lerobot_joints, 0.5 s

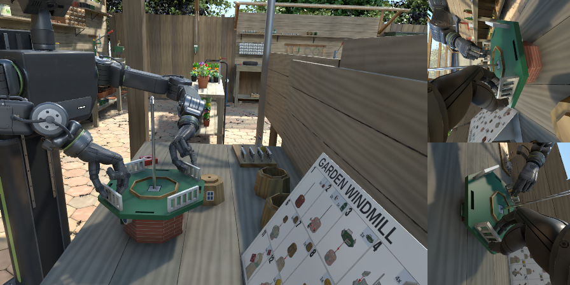R joints 94 73 -103 124 73 -41 -17, 482 -225 142, 34 -17 -93, 40 92 -2, 23, tips 13 22 104, 20 57 106, 6 57 106, -8 34 56, -18 33 50. L joints 77 34 -85 94 -82 35 100, 569 -14 142, 62 -29 -73, 41 91 -2, 21, tips 13 -23 105, 20 -56 105, 5 -56 105, -9 -34 56, -18 -33 49. Torso joints 636. Base. Camera 914 -704 462, -35 88 -31, 93 38 4
{"right_j1.pos": 93.5, "right_j2.pos": 72.9, "right_j3.pos": -102.6, "right_j4.pos": 124.0, "right_j5.pos": 73.4, "right_j6.pos": -41.5, "right_j7.pos": -16.6, "right_grip.pos": 28, "right_thumb_x.pos": 12.8, "right_thumb_y.pos": 21.6, "right_thumb_z.pos": 104.4, "right_index_x.pos": 20.4, "right_index_y.pos": 56.9, "right_index_z.pos": 105.8, "right_middle_x.pos": 5.6, "right_middle_y.pos": 56.8, "right_middle_z.pos": 105.7, "right_ring_x.pos": -8.5, "right_ring_y.pos": 34.0, "right_ring_z.pos": 55.6, "right_little_x.pos": -18.1, "right_little_y.pos": 33.1, "right_little_z.pos": 49.9, "left_j1.pos": 76.6, "left_j2.pos": 34.2, "left_j3.pos": -85.3, "left_j4.pos": 93.8, "left_j5.pos": -82.3, "left_j6.pos": 34.8, "left_j7.pos": 100.5, "left_grip.pos": 26, "left_thumb_x.pos": 12.7, "left_thumb_y.pos": -22.6, "left_thumb_z.pos": 104.8, "left_index_x.pos": 20.4, "left_index_y.pos": -55.9, "left_index_z.pos": 105.2, "left_middle_x.pos": 5.1, "left_middle_y.pos": -56.4, "left_middle_z.pos": 104.8, "left_ring_x.pos": -8.5, "left_ring_y.pos": -34.2, "left_ring_z.pos": 55.6, "left_little_x.pos": -18.3, "left_little_y.pos": -33.4, "left_little_z.pos": 49.4, "t1.pos": 635.7, "forward.pos": 0.0, "left.pos": 0.0, "turn_left.pos": 0.0}

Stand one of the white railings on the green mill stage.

{"right_j1.pos": 93.5, "right_j2.pos": 72.8, "right_j3.pos": -102.6, "right_j4.pos": 124.0, "right_j5.pos": 73.3, "right_j6.pos": -41.5, "right_j7.pos": -16.5, "right_grip.pos": 29, "right_thumb_x.pos": 12.8, "right_thumb_y.pos": 21.7, "right_thumb_z.pos": 104.4, "right_index_x.pos": 20.3, "right_index_y.pos": 57.5, "right_index_z.pos": 105.7, "right_middle_x.pos": 5.6, "right_middle_y.pos": 56.8, "right_middle_z.pos": 105.6, "right_ring_x.pos": -8.5, "right_ring_y.pos": 34.0, "right_ring_z.pos": 55.8, "right_little_x.pos": -17.6, "right_little_y.pos": 33.3, "right_little_z.pos": 49.1, "left_j1.pos": 80.1, "left_j2.pos": 34.7, "left_j3.pos": -84.0, "left_j4.pos": 95.2, "left_j5.pos": -81.3, "left_j6.pos": 37.6, "left_j7.pos": 103.2, "left_grip.pos": 27, "left_thumb_x.pos": 12.7, "left_thumb_y.pos": -22.4, "left_thumb_z.pos": 104.8, "left_index_x.pos": 20.4, "left_index_y.pos": -55.8, "left_index_z.pos": 105.2, "left_middle_x.pos": 5.1, "left_middle_y.pos": -56.4, "left_middle_z.pos": 104.8, "left_ring_x.pos": -8.6, "left_ring_y.pos": -34.2, "left_ring_z.pos": 55.7, "left_little_x.pos": -17.9, "left_little_y.pos": -33.4, "left_little_z.pos": 48.8, "t1.pos": 635.7, "forward.pos": -0.1, "left.pos": -0.2, "turn_left.pos": 0.0}
